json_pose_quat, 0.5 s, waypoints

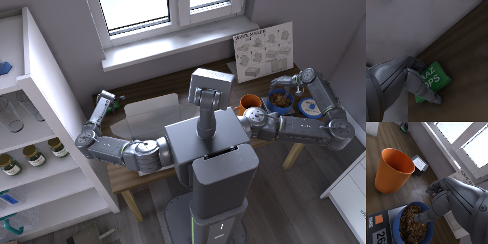R 291 -489 168, 8 5 -100, 84 53 9, 61, tips 12 2 105, 18 75 105, 3 76 105, -11 76 102, -23 75 92. L 633 319 13, 0 0 -100, -99 -14 0, 75, tips 12 4 105, 18 -83 106, 3 -83 105, -10 -83 102, -23 -83 88. Base. Camera -446 228 1261, 55 -16 -82, -33 -94 -3
{"right": {"position": [0.291, -0.489, 0.168], "rotation": [0.022, 0.483, 0.874, 0.038], "gripper": 0.061, "thumb": [0.012, 0.002, 0.105], "index": [0.018, 0.075, 0.105], "middle": [0.003, 0.076, 0.105], "ring": [-0.011, 0.076, 0.102], "little": [-0.023, 0.075, 0.092]}, "left": {"position": [0.633, 0.319, 0.013], "rotation": [0.000, -0.754, 0.657, -0.001], "gripper": 0.075, "thumb": [0.012, 0.004, 0.105], "index": [0.018, -0.083, 0.106], "middle": [0.003, -0.083, 0.105], "ring": [-0.010, -0.083, 0.102], "little": [-0.023, -0.083, 0.088]}, "base": [0.000, 0.000, 0.000]}

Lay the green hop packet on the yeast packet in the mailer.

{"right": {"position": [0.290, -0.489, 0.168], "thumb": [0.013, 0.002, 0.105], "index": [0.018, 0.076, 0.105], "ring": [-0.011, 0.077, 0.102], "little": [-0.023, 0.077, 0.091]}, "left": {"position": [0.633, 0.320, 0.013], "gripper": 0.061, "thumb": [0.013, -0.002, 0.105], "index": [0.017, -0.076, 0.106], "middle": [0.003, -0.074, 0.105], "ring": [-0.010, -0.074, 0.102], "little": [-0.023, -0.076, 0.092]}}
